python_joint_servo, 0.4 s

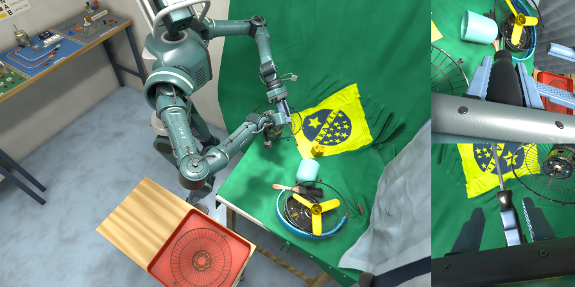R joints 74 66 -85 124 63 -32 -29, 474 -135 1034, 55 61 -58, -78 11 -62, 50. L joints 83 25 -95 106 -129 44 76, 493 -75 1019, 45 -61 -66, -45 -79 42, 29. Torso joints 446. Base. Camera 328 -888 1820, -11 61 -78, 99 14 -4
right.servo_j([1.285, 1.158, -1.488, 2.172, 1.097, -0.557, -0.514])
right.gripper.move(0.050)
left.servo_j([1.457, 0.440, -1.652, 1.854, -2.243, 0.760, 1.331])
left.gripper.move(0.029)
torso.move(0.446)
base.move(0.000, 0.000, 0.000)

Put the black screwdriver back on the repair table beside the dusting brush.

right.servo_j([1.292, 1.117, -1.487, 2.150, 1.080, -0.573, -0.490])
left.servo_j([1.475, 0.440, -1.645, 1.857, -2.217, 0.769, 1.322])
left.gripper.move(0.000)
torso.move(0.438)
